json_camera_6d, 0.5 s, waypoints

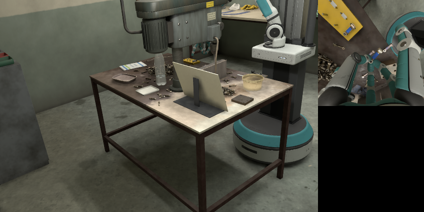R 348 -412 2279, 10 91 41, 55 30 -78, 7, tips 0 -11 146, 89 -29 146, 7 9 146, -7 9 146, -89 -29 145. Base. Camera 728, -9 -90 -42
{"arm": {"position": [0.348, -0.412, 2.279], "rotation": [0.832, -0.298, 0.467, 0.546, 0.296, -0.784], "gripper": 0.007, "thumb": [0.000, -0.011, 0.146], "index": [0.089, -0.029, 0.146], "middle": [0.007, 0.009, 0.146], "ring": [-0.007, 0.009, 0.146], "little": [-0.089, -0.029, 0.145]}, "base": [0.000, 0.000, 0.000]}

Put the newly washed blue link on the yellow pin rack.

{"arm": {"position": [0.261, -0.413, 2.362], "rotation": [0.919, -0.237, 0.314, 0.383, 0.355, -0.853], "gripper": 0.000, "thumb": [-0.001, -0.001, 0.140], "index": [0.089, -0.029, 0.146], "middle": [0.001, 0.000, 0.140], "ring": [-0.001, 0.002, 0.141], "little": [-0.089, -0.029, 0.145]}, "base": [0.000, 0.000, 0.000]}
